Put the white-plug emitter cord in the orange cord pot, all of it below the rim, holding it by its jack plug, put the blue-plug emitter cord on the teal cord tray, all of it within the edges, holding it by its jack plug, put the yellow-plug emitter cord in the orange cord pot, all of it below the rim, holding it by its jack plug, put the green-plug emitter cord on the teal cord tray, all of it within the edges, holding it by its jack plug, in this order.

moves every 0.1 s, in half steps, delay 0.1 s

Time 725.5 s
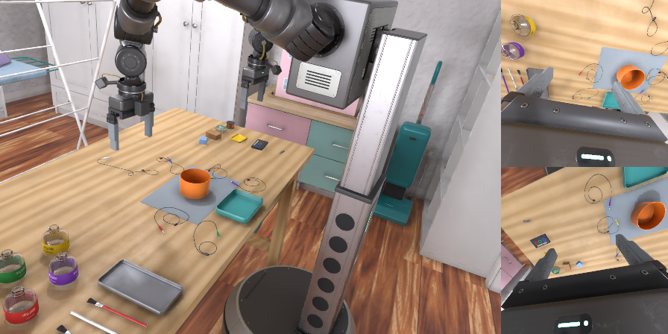C527 R517606575500600500451500413110e514511630 L437612485500600500549500587110e460500447

hold
B500500502
B500500509
B501500518
B501500528
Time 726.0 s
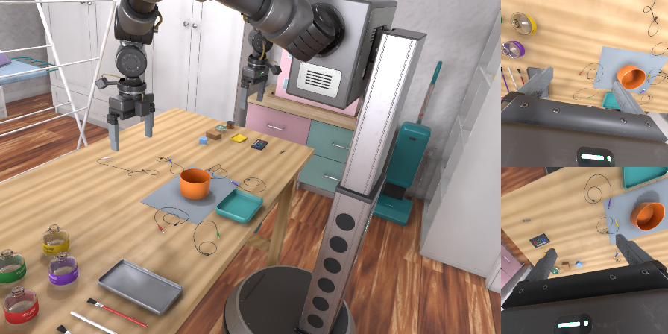C527 R516606575500600500452500412110e514511629 L438612483500600500548500588110e461500446

L501500496 B501500536
B502500545
B502500553
B502500561
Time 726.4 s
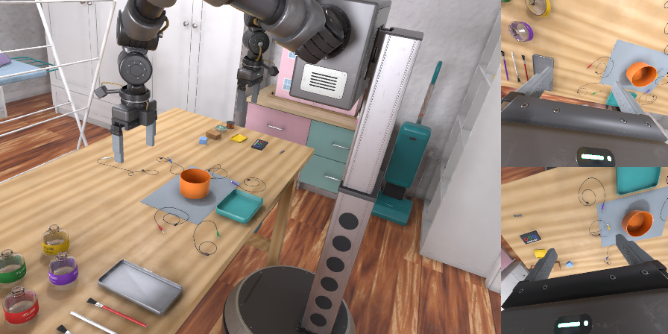C527 R512606567500600500462500408110e505511622 L444612467500600500538500592110e470500434

R500500498 L500500498 B502500566
B503500571
L502500498 B503500577
B503500581
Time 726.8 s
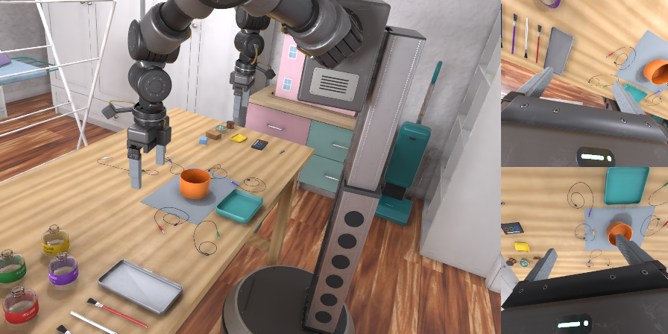C527 R507606552500600500480500402110e490511606 L460612441500600500520500598110e491500415

B503500584
B504500587
B504500586
B503500588
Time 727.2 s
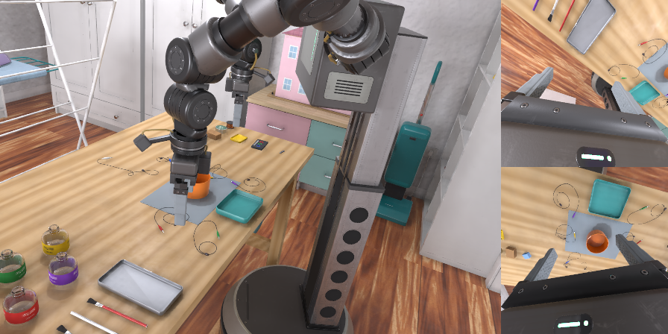C527 R504606533500600500504500400110e475511582 L485612414500600500496500600110e521500396

B503500586
B503500585
B503500582
B503500577
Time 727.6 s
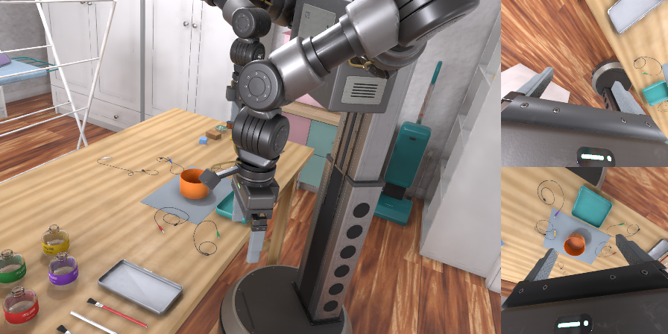C527 R507606514500600500528500404110e467511554 L517613394500600500472500596110e557500385

B503500571
B503500566
B502500559
B502500551
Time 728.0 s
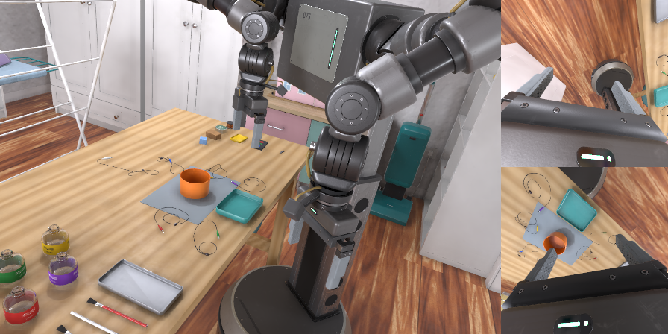C527 R512606499500600500547500412110e465511529 L547613383500600500453500588110e588500382

B502500544
L498498502 B502500536
R498500502 B501500528
L496500501 B500500518
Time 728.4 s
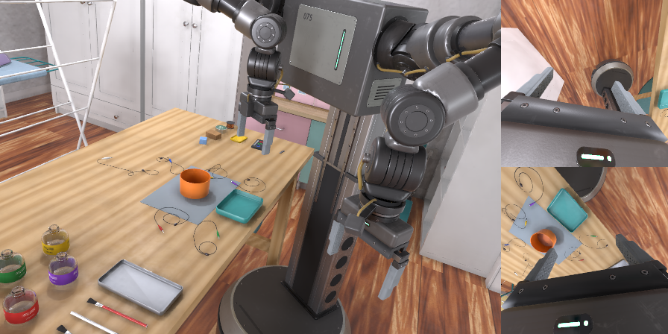C527 R517606490500600500557500418110e466511513 L565612380500600500443500582110e608500384

R499500504 L496500503
hold
hold
R498500500
